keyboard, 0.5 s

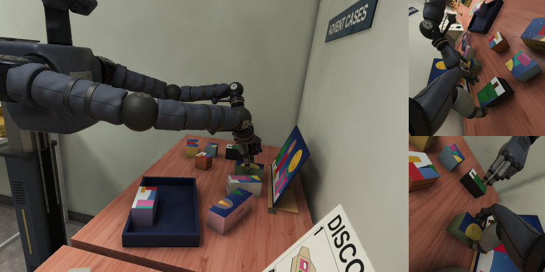R 189 362 822, 28 96 -8, 26 0 96, 46, tips 15 15 124, 23 76 126, 6 75 125, -9 40 61, -21 40 55. L 174 320 1008, 29 95 -6, 19 0 98, 67, tips 15 -6 124, 24 -87 126, 6 -88 125, -10 -40 66, -21 -39 59. Base. Camera 418, 2 31 95, 100 -7 0

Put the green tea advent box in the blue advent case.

R> a11 r57 s16 e6 x15 ring -1 0 -3 little -1 0 -2
